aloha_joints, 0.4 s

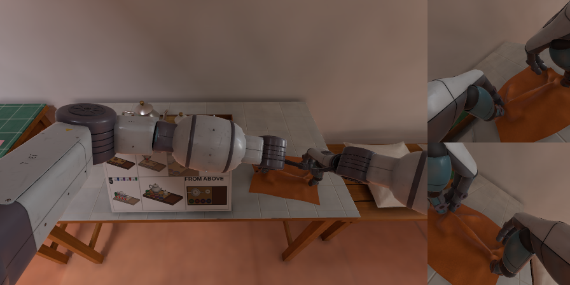R joints 65 72 -86 115 27 -48 71, 576 -367 39, -1 -1 -100, 100 -3 -1, 51, tips 22 22 153, 30 93 154, 6 94 154. L joints 81 12 -101 100 29 -75 89, 593 -195 61, -1 0 -100, -98 19 1, 0, tips 21 -49 154, 29 -67 156, 6 -63 155. Torso joints 547. Base. Head 0 49. Camera 135 0 723, 66 0 -75, 0 -100 0
[1.413, 0.217, -1.765, 1.738, 0.510, -1.311, 1.561, 0.00, 0.021, -0.049, 0.154, 0.029, -0.067, 0.156, 0.006, -0.063, 0.155, 1.128, 1.257, -1.507, 2.004, 0.466, -0.837, 1.237, 0.43, 0.022, 0.022, 0.153, 0.030, 0.093, 0.154, 0.006, 0.094, 0.154, 0.547, 0.000, 0.000, 0.000, -0.001, 0.849]

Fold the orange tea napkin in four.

[1.413, 0.217, -1.765, 1.739, 0.510, -1.311, 1.561, 0.00, 0.023, -0.068, 0.148, 0.029, -0.052, 0.150, 0.006, -0.056, 0.152, 1.097, 1.236, -1.508, 1.971, 0.429, -0.817, 1.259, 0.43, 0.022, 0.022, 0.153, 0.030, 0.094, 0.154, 0.006, 0.094, 0.154, 0.547, 0.000, 0.000, 0.000, -0.001, 0.849]
